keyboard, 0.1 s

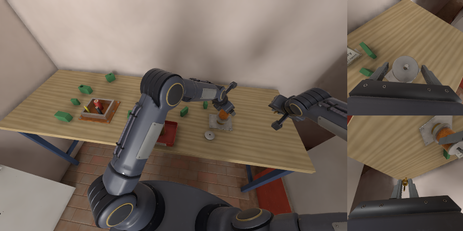R 459 469 392, 31 79 53, -78 -12 62, 16. L 298 585 507, 54 79 29, 48 0 -88, 90. Base. Camera 722, 0 79 61, 100 0 0

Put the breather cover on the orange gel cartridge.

R> x16 L> a12 r14 s8
